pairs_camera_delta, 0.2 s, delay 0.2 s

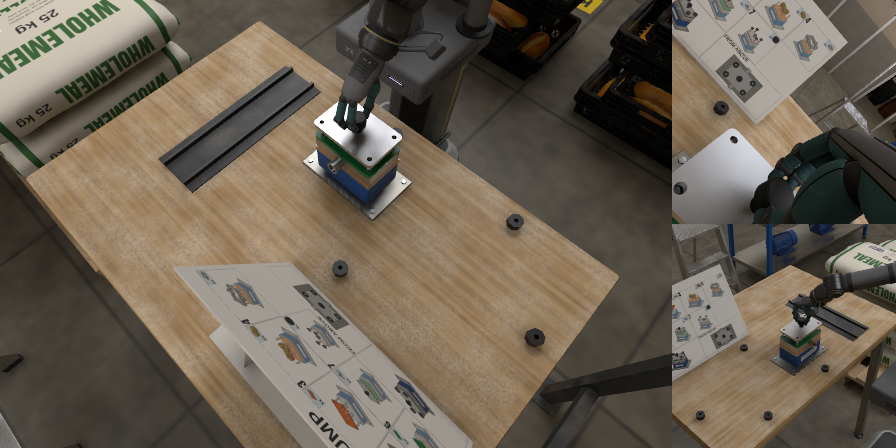R 38 -180 739, 2 45 89, -70 64 -32, 22, tips 14 22 105, 20 56 106, 4 56 105. Base. Camera 1603, -2 -44 -90

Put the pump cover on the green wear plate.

position x=+0 y=+4 z=+9 grip=-15 thumb thumb_x=+3 thumb_y=+25 thumb_z=-9 index index_x=-2 index_y=-13 index_z=-4 middle middle_x=+0 middle_y=-11 middle_z=-5 | base forward=+0 left=+0 turn_left=+0.0
